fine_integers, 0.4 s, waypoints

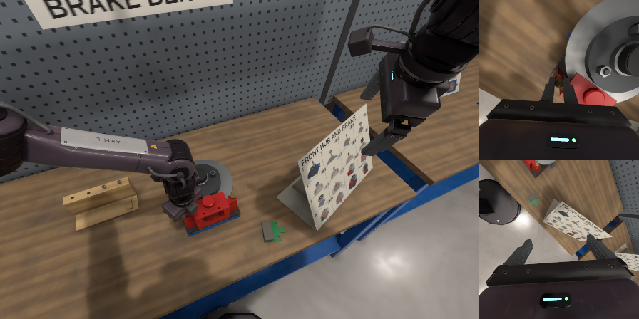R 443 -236 521, 29 0 -96, 94 -19 28, 110. L 456 173 132, 11 15 -98, 80 -61 0, 16. Base. Head 0 50. Camera 132 -1 789, 64 0 -77, 0 -100 0
44323,-23557,52144,22669,18654,3358,11000,45571,17252,13166,-27308,-13540,-2484,1645,0,0,0,-6,8788

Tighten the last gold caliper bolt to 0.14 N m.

44412,-23525,52131,22672,18654,3354,11000,45687,17371,13084,-27242,-13750,-2507,3145,2,-1,-4,-1,8789
